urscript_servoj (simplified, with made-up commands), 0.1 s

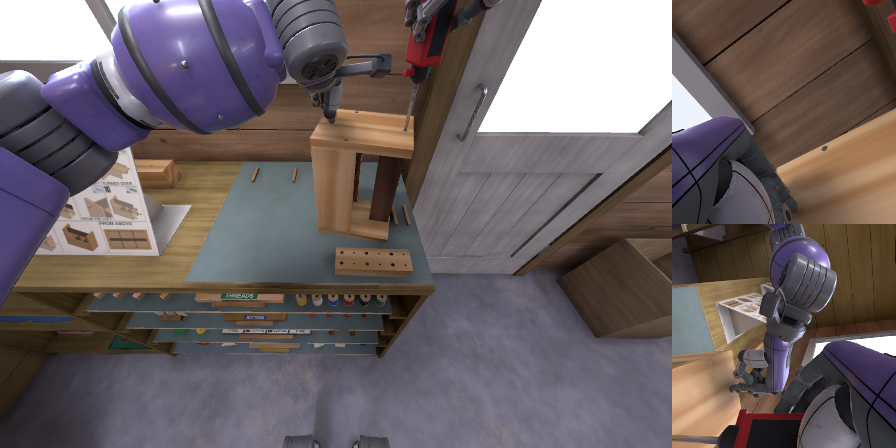R joints 137 53 -84 90 125 -58 -77, 569 -133 443, 66 20 -72, -21 97 8, 35, tips 3 19 123, 21 67 124, 4 71 124, -12 75 121. L joints 115 24 -77 99 41 -86 71, 612 16 302, 29 -1 -96, -96 -1 -29, 0, tips 21 -44 80, 17 -51 125, 6 -43 75, -10 -41 66. Torso joints 440. Base. Head 1 49. Camera 158 1 501, 66 1 -75, 1 -100 0
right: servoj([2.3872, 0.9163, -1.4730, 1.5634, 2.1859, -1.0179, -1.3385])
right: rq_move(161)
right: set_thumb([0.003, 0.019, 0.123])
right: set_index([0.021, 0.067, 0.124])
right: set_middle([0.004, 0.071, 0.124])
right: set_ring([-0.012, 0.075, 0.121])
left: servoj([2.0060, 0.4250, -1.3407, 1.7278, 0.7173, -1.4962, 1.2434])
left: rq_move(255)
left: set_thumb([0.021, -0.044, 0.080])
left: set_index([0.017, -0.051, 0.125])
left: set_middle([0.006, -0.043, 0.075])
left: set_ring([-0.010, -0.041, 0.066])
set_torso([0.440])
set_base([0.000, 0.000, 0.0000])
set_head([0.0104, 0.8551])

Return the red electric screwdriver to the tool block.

right: servoj([2.3935, 0.9063, -1.4885, 1.5589, 2.1613, -1.0247, -1.3089])
right: rq_move(200)
right: set_thumb([0.018, 0.059, 0.110])
right: set_index([0.020, 0.050, 0.119])
right: set_middle([0.004, 0.060, 0.121])
right: set_ring([-0.012, 0.069, 0.120])
left: servoj([1.9955, 0.4225, -1.3509, 1.7195, 0.7272, -1.4963, 1.2372])
left: set_thumb([0.022, -0.044, 0.080])
left: set_index([0.018, -0.043, 0.122])
set_torso([0.439])
